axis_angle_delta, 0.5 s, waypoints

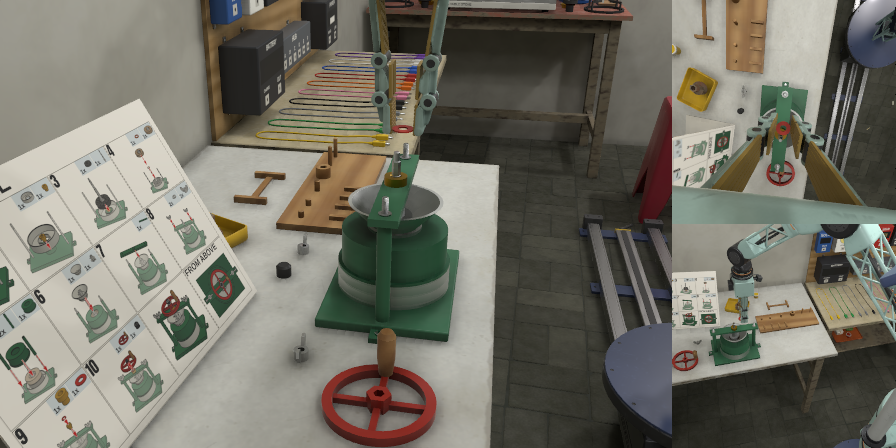R 666 542 240, 0 -1 -100, -100 3 0, 27. Camera 560 1462 517, 19 -88 -43, -98 -21 -1

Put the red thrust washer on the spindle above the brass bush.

position: 0.3 3.5 -0.1; rotation: 0.38 -0.13 0.91 1.7; gripper: 2.4
